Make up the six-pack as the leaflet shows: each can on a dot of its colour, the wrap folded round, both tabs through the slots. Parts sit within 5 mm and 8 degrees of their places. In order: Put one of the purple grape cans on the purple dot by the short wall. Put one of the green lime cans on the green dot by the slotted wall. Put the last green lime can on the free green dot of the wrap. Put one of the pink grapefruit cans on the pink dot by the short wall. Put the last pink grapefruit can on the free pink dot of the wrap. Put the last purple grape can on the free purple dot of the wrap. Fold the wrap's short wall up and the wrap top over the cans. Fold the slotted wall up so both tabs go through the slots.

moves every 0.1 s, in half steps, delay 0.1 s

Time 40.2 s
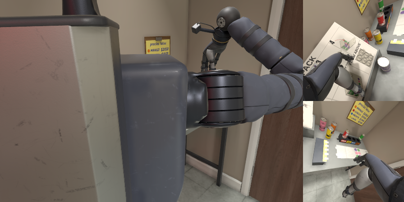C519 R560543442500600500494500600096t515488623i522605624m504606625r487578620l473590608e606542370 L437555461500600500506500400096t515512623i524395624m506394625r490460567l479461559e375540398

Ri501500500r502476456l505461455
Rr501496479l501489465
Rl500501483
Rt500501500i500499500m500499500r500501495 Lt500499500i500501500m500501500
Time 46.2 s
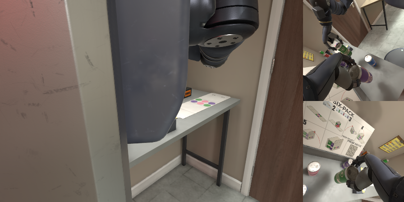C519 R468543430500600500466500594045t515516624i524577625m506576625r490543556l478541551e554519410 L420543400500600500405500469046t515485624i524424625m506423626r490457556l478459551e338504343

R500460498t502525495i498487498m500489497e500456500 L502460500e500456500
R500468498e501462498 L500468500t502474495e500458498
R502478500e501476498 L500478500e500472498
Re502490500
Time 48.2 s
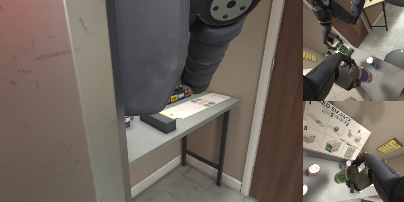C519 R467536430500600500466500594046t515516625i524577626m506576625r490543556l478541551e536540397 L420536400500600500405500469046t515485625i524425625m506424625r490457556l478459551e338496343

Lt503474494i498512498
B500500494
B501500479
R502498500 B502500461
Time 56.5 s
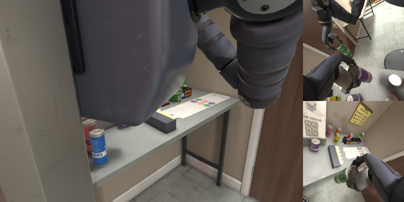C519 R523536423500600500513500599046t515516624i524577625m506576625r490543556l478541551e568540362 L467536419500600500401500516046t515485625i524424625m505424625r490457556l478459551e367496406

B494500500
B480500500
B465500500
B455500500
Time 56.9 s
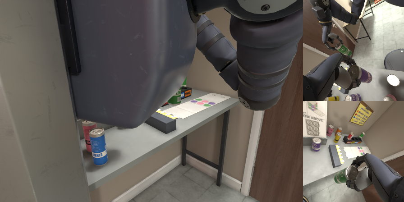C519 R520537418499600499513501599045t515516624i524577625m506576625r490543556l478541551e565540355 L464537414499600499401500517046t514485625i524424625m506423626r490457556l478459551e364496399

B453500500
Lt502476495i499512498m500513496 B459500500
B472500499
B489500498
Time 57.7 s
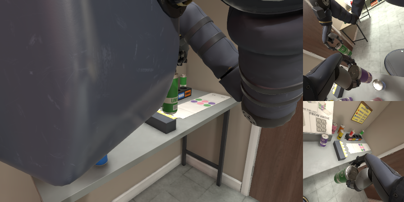C519 R520537398500600500520500598045t516516624i524577625m506576625r490543556l478541551e561540333 L463536398500600499403500523046t514485625i525425625m506423626r490457556l478459551e363496390

R502494489 B500500437
R503496495 L503498497t503476495i498511498 B499500430
L502500501 B500500427
B500500429
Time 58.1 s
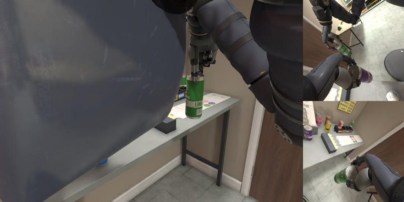C519 R539536384500600500539500592045t516516624i524577625m506576625r490543556l478541551e567540313 L484536395500600500409500542046t515485625i524425625m506424626r490457556l478459551e385496409

B500500433
B500500441
B500500452
B500500465
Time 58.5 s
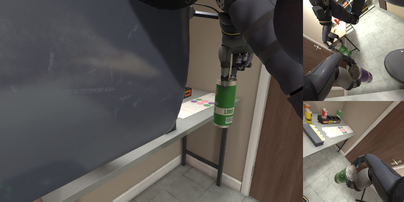C519 R554536369500600500555500584045t516516624i524577625m506576625r490543556l478541551e568540295 L502536390500600500418500558046t515485625i524425625m506424626r490457556l478459551e407496422

R497498503 B500500480
Rt501527494i498485497 B501500494
R497498503 L496498501 B506500502
B512500503
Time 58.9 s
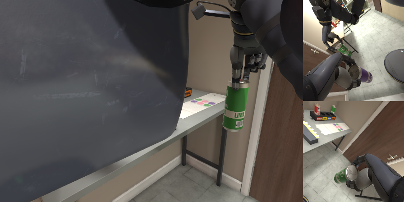C519 R557536367500600500558500582045t515516624i523577625m506576625r490543556l478541551e569540292 L505536389500600500420500560046t516485625i524425625m506424626r490457556l478459551e412496424

B520500504
B527500504
L505500503 B533500505
R502500501 B539500506
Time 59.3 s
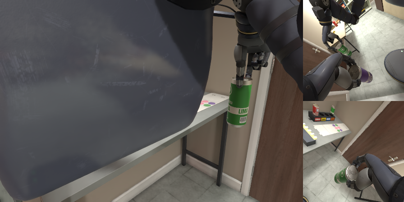C519 R565536375500600500557500582045t515516624i523577625m506576625r490543556l478541551e577540300 L513536396500600500420500559046t516485625i524425625m506424626r490457556l478459551e419496430

B545500507
B551500508
B556501509
B560501510
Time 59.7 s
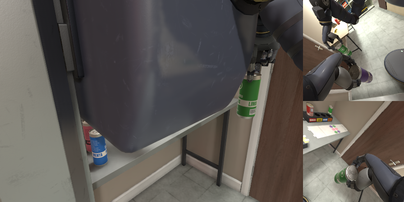C519 R579536390500600500555500584045t515516624i523577625m506576625r490543556l478541551e594540316 L527536411500600500418500557046t516485625i524425625m506424626r490457556l478459551e432496442

B564501509
B567500508
B570501509
B572501511
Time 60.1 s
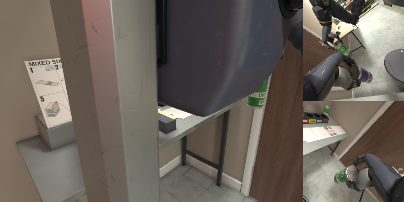C519 R599536411500600500552500585045t515516624i523577625m506576625r490543556l478541551e615540337 L546536430500600500417500555046t516485625i524425625m506424626r490457556l478459551e450496459

B573501511
B573501509
B573501510
B573501510
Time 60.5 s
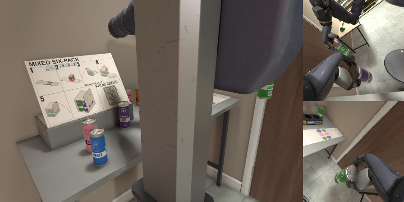C519 R619536436500600500550500587045t515516624i523577625m506576625r490543556l478541551e638540362 L566536453500600500415500552046t516485625i524425625m506424626r490457556l478459551e469496478

B572501510
B569501510
B566501509
B563500508
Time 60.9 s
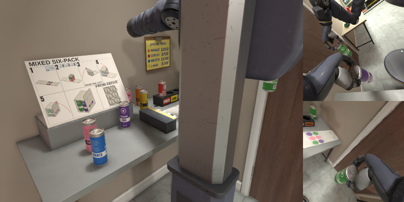C519 R638536459500600500547500588045t515516624i523577625m506576625r490543556l478541551e659540386 L584536475500600500413500550046t516485625i524425625m506424626r490457556l478459551e486496497

B559500508
Rt503526494 B554500509
B549501509
B544500507
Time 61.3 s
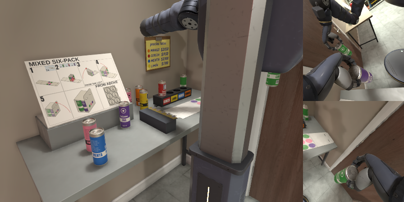C519 R653536478500600500545500590045t515516624i523577625m506576625r490543556l478541551e675540406 L598536493500600500412500548046t516485625i524425625m506424626r490457556l478459551e500496512

B538500504
B531500504
B524500505
Lt503475495i498512498 B518500503
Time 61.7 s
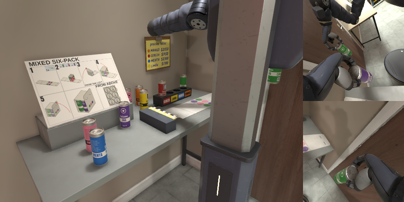C519 R661536490500600500543500590045t515516624i523577625m506576625r490543556l478541551e685540417 L607536503499600500411500546046t516485625i524425625m506424626r490457556l478459551e508496522

B511500501
B504500502
B501500506
B502500513
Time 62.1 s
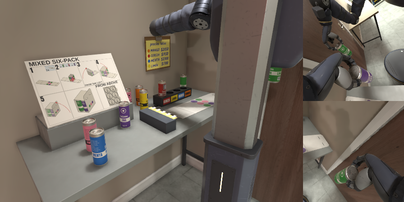C519 R662536492500600500543500590045t515516624i523577625m506576625r490543556l478541551e687540420 L608536505500600500411500546046t517485625i524424625m506424625r490457556l478459551e509496523

B503500522
Lt500475494 B505500532
R499500504 B507500540
B508501547
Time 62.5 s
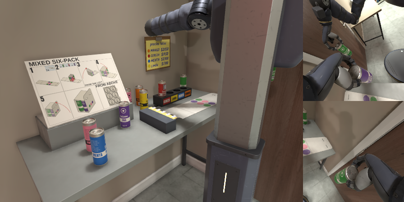C519 R656536500500600500535500594045t515516624i523577625m506576625r490543556l478541551e686540430 L600536508500600500407500538046t516485624i524424625m506424625r490457556l478459551e500496518

L498498499 B509501554
R498496499 Lt501474494i498513497m500514496 B510501561
L498498499 B511501566
L498498500 B512501571
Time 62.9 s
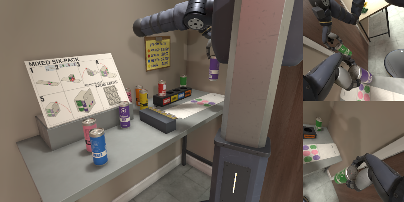C519 R640536514500600500518500598045t515516624i523577625m506576625r490543556l478541551e683540451 L584536512500600500402500521046t516485624i524425625m506424625r490457556l478459551e484496504

B512501575
B513501579
B513501581
B514501583
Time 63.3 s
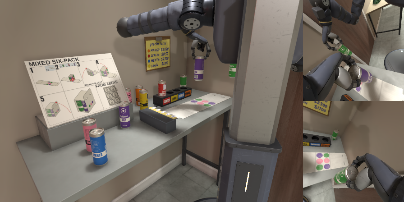C519 R616536529500600500494500600045t515516624i523577625m506576625r490543556l478541551e672540477 L562536514500600500400500498046t516485624i524425625m506424625r490457556l478459551e467496482

R498498499 B514501583
L500498498 B514501583
B513501582
B513501579
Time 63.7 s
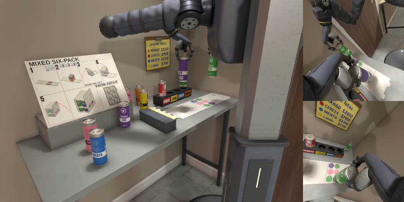C519 R588536538500600500470500595045t515516624i523577625m506576625r490543556l478541551e655540501 L539536510500600500404500473046t516485624i524425625m506424625r490457556l478459551e455496455

B513501576
Rt501526494 B512501572
R504498499 B511501567
B510501560
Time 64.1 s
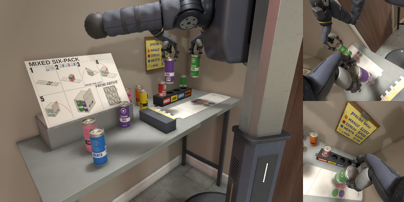C519 R562536539500600500450500587045t515516624i523577625m506576625r490543556l478541551e636540518 L521536501500600500412500453046t516485624i524425625m506424625r490457556l478459551e450496430

B509501554
B507501547
L502498500 B506501539
B505501531
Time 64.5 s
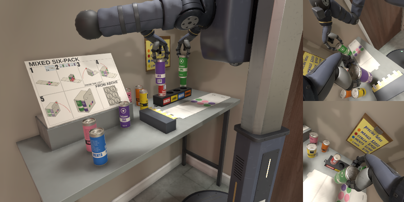C519 R546536537500600500438500579045t515516624i523577625m506576625r490543556l478541551e621540527 L510536494500600500419500441046t516485624i524425625m506424625r490457556l478459551e450496413

B504501522
R504498501 B502501513
L504496501 B501501505
L504496501
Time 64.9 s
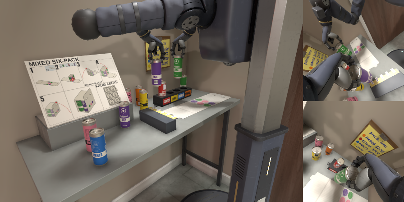C519 R541536536500600500435500576045t515516624i523577625m506576625r490543556l478541551e617540529 L507536491500600500422500437046t516485624i524425625m506424625r490457556l478459551e451496408

hold
hold
hold
R510502506e519494510 B500500500
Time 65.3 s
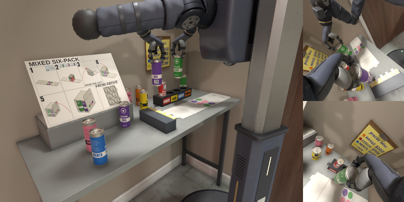C519 R541536536500600500435500576045t515516624i523577625m506576625r490543556l478541551e617540529 L507536491500600500422500437046t516485624i524425625m506424625r490457556l478459551e451496409

R520510514e540488519
R535522527e557498513
R548536536e570512500
R562552545e590520489
